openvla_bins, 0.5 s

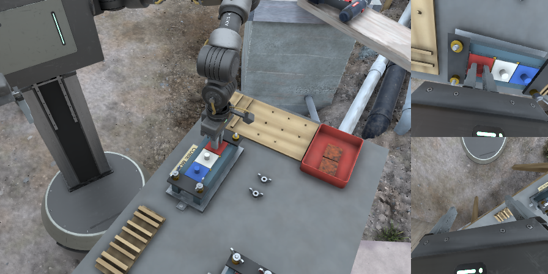R -456 -21 771, -1 64 77, 85 -40 34, 110. L 33 15 1025, -1 65 76, -51 65 -56, 14. Base. Camera 1716, 1 -64 -76

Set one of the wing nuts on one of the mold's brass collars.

128 128 128 128 128 128 255 128 128 129 128 128 128 80 128 128 128
